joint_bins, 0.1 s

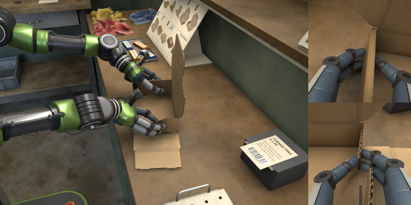R joints -22 -14 89 39 -15 65, 525 -100 30, 83 -20 -51, -19 -98 8, 0, tips 0 -8 145, 12 9 147, -12 6 146. L joints -3 -2 81 63 -51 34, 595 106 31, 79 -12 -61, -15 -99 0, 5, tips 0 24 145, 12 2 145, -12 1 145. Torso joints 757. Base. Camera 343 -656 554, 23 77 -60, 96 -29 0

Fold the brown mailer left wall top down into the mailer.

128 128 128 128 128 128 0 128 128 128 128 128 128 128 128 128 128 128 128 128 128 128 0 128 128 128 128 128 128 128 128 128 128 128 128 128
